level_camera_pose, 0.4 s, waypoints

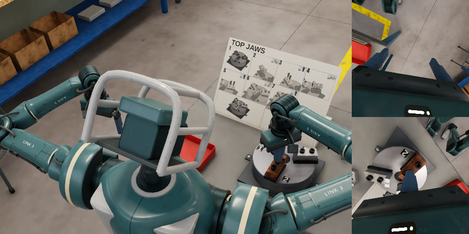R 231 923 767, 0 100 0, -93 0 -37, 0. L -328 901 935, 0 100 -1, -92 0 39, 110. Base. Camera 1054, -6 68 73, 100 9 0
R558731442500600500407500463000 L418725484500600499408500539110 B500500500

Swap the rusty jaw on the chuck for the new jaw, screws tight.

R558730442500600500406500534000
